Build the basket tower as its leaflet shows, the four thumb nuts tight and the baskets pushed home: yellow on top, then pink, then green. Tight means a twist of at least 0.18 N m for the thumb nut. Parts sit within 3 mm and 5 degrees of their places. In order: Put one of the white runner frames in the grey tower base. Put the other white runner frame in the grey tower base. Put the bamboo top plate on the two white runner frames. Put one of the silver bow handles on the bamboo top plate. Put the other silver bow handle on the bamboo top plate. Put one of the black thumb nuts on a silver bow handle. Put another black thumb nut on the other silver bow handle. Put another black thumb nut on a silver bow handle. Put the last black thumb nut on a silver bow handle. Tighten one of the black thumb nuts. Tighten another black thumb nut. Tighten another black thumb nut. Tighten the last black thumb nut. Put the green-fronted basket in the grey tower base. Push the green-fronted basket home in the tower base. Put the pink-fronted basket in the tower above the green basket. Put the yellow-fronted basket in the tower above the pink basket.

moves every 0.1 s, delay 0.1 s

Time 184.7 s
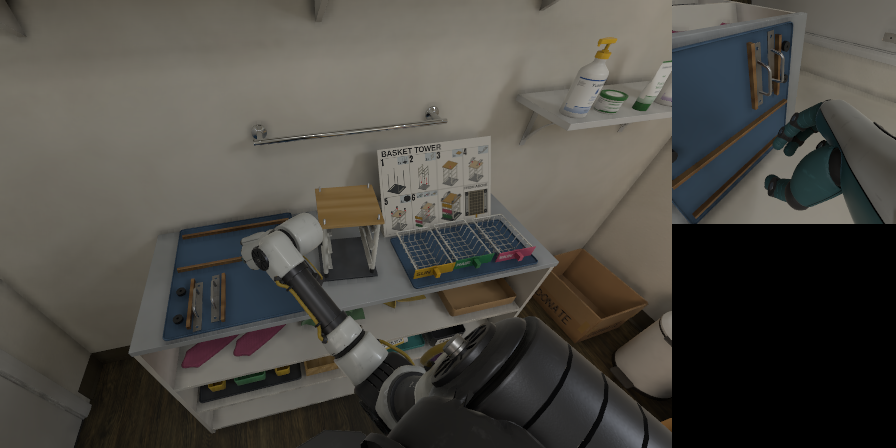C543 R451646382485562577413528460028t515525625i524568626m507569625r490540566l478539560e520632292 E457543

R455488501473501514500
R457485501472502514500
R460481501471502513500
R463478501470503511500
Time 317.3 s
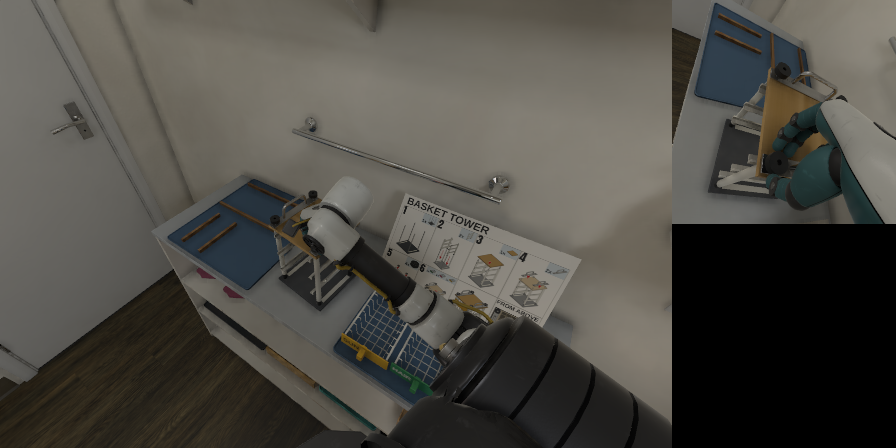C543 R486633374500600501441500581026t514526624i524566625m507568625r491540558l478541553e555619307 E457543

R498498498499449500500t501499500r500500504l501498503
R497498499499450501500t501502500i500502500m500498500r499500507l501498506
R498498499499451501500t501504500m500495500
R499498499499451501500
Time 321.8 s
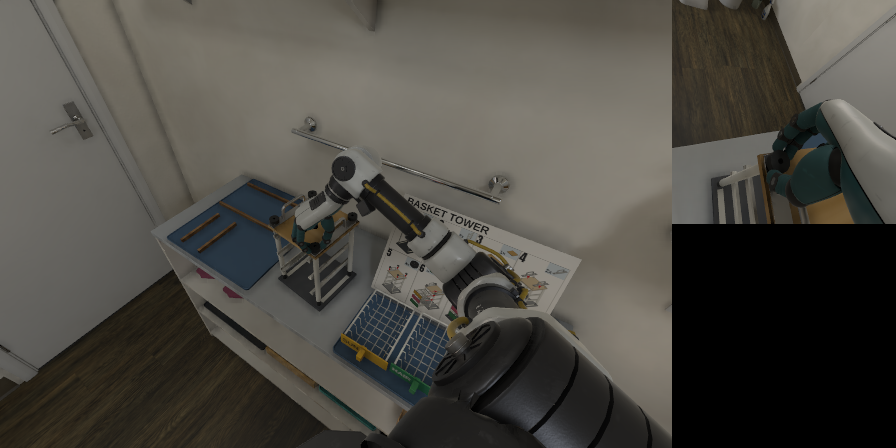C543 R486634374500600500401500484018t515531624i523564625m507563625r490541560l479540554e556605321 E457543

R499498498500548500500t500509497i500498499m499497499l500501498
R498498499501549500500t500510497m499496499
R498499500501550500500t502511497i499497499m499495498r499501498l500501499
R498498500501552500500t502513496i499496499m500494498l500501499
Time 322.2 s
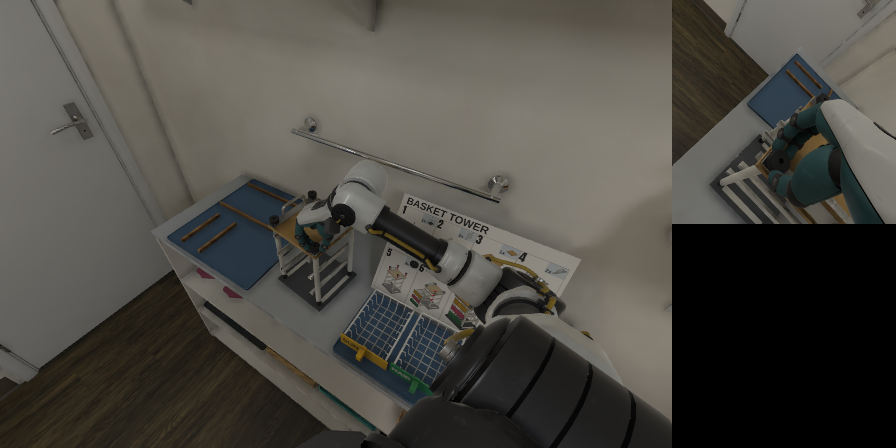C543 R486634374500600500413500550018t513531624i524564624m506563625r490542557l479541552e566605315 E457543

R498498500501551500500t502514496r499501499
R498498501500551499500t502513496
R498498500500538499500t501506498i500499499m500498499
R498498500500518499500t500500499i500501500m500501500
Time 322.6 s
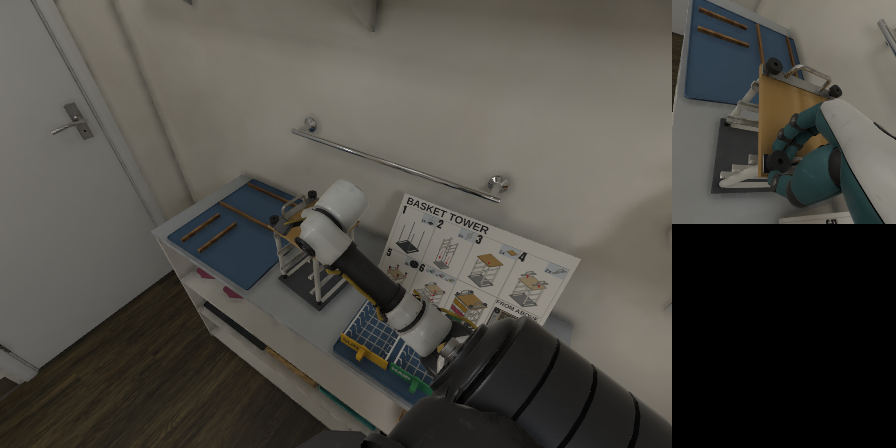C543 R486634374499600500466500594018t514530624i524564624m506563625r490542556l478542551e546625303 E457543

R499498501500492499500t501498500i500503500m500503500
R500498500500469499500t501498500i500504501
R500499499500454499500i500501500
R500499498500449499500
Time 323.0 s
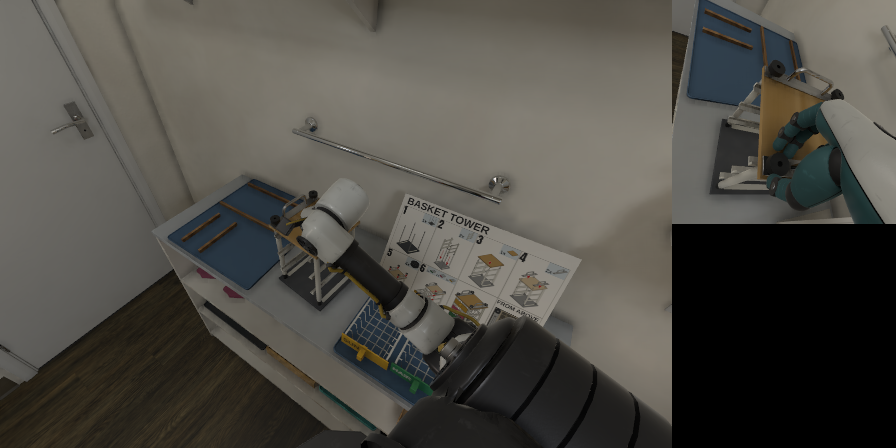C543 R486633374500600500449500586025t514527624i524567625m506566625r490542556l478542551e548624303 E457543

R499499498500448500500t500501500
R499498499499449500500
R498498499499451501500t501501500i500501501m500498500r501498507l501498506
R498498500499451501500t501504500i500498501m500496500r501498510l501498508
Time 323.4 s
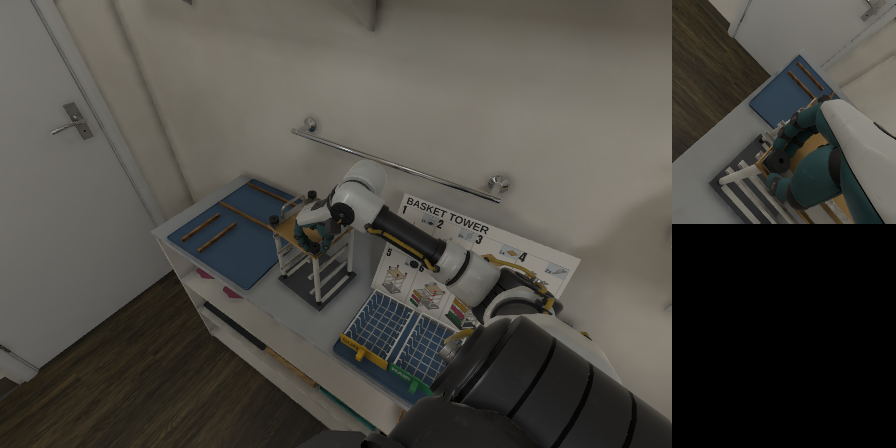C543 R486634374501600500405501532024t514527624i524566624m506566625r490542556l478541551e565606315 E457543

R499498500500450501500
R499498499500458501500i500496500m500501500
R499498498500477501500t500502500i500499500m500499500
Rt500507498i500497499m500497499r500500499l500500499
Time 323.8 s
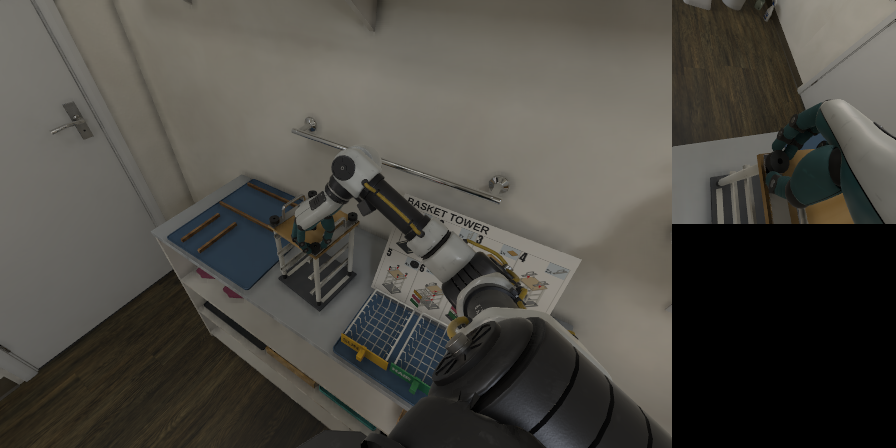C543 R486634374499600500404500471021t515528624i524564626m506564625r491540566l479539559e556605322 E457543

Rt501512497i499496499m500494498r500500497l500500497
R499498499500510499500t501509497m500496498
R499498499500528499500t501510498i499495499m500495499r499500497
R500499498500543500500r499500497l501501498
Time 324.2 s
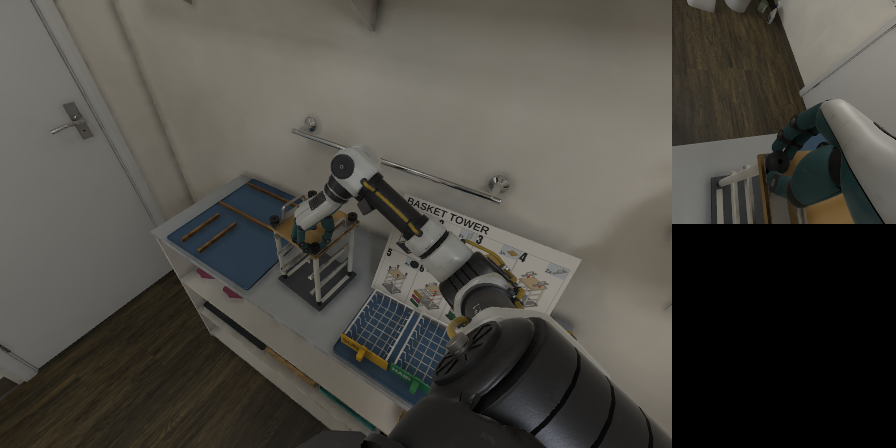C543 R486634374500600500402500479019t515529624i523564625m507562625r491540563l479540557e555605322 E457543

R500498498500548501500l501501498
R499498498500548500500t501511497m499495498r500500497l501501498
R498499499500549500500t502512497i499494498m499494497r500501497l500500498
R498499499501550500500t502513496m499493497l500500498
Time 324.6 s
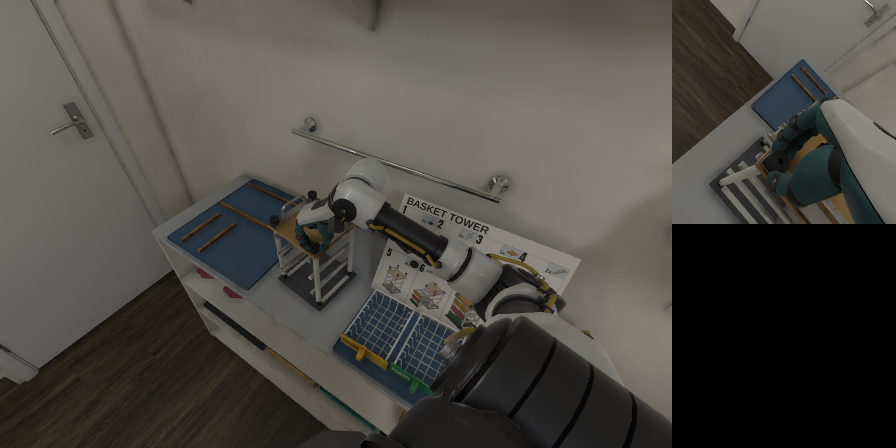C543 R486634374500600499410500544018t514530624i523564625m506562625r490540560l479541554e566604315 E457543

R498499499501551500500t503514496i499494498r500501497l500500498
R498498500500552500500l500501498
R498498500500545499500r500501498
R498498499500528499500t502514496r500501499
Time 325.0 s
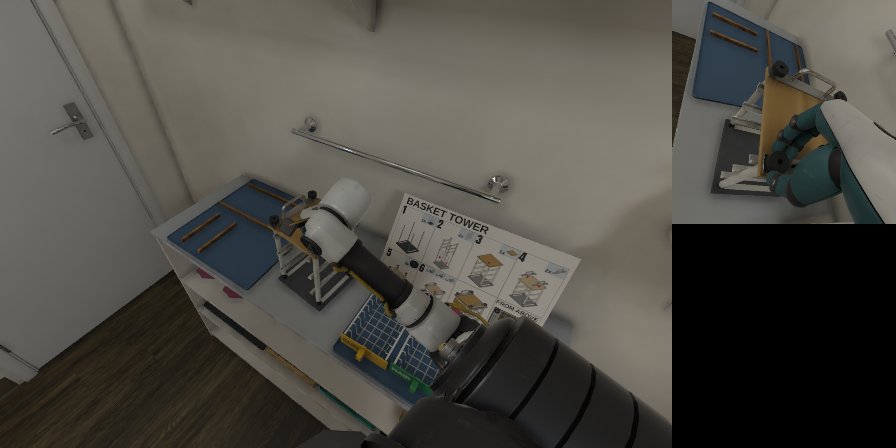C543 R486634374499600500460500592018t515530624i523563625m506561625r490541557l478541552e550623304 E457543

hold
hold
hold
R498498499500499499500t502513496m500495498r500501499
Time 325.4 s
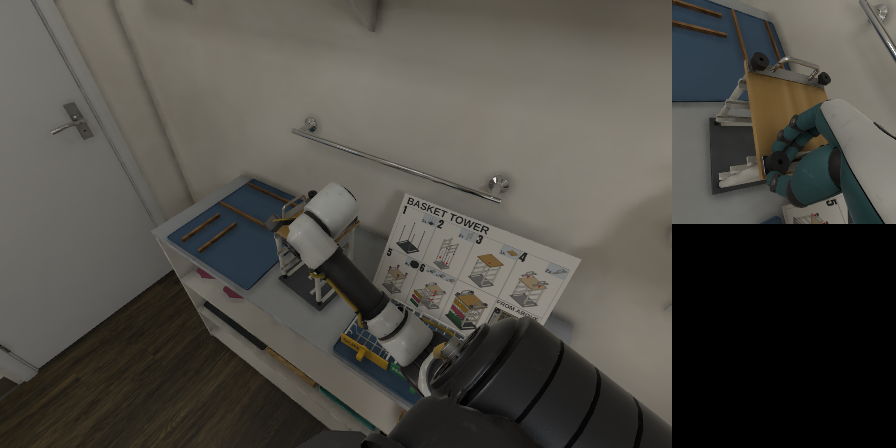C543 R486634374499600500475500597018t515530624i523563625m506561625r490542556l478541551e538628300 E457543

R498498500500495499500t501506498i500498499m500498499
R499498500500479499500t500499500i500501500m500501500r500499500
R499498500500462500500t500498500i500503500m500503500r500499500
R499499499500451500500t499497500i500505500m500505500
